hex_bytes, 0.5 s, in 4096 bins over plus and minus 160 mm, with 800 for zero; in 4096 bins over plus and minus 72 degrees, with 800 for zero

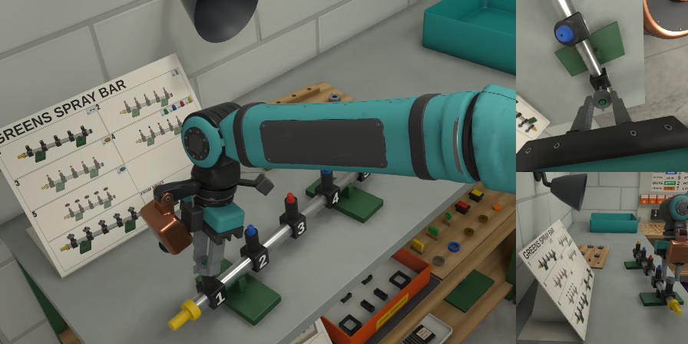R -152 657 627, -22 96 -16, 60 0 -80, 31. Base. Camera 782, -6 61 79, 99 10 0

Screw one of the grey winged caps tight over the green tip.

8117FE831800800800C3A800800800
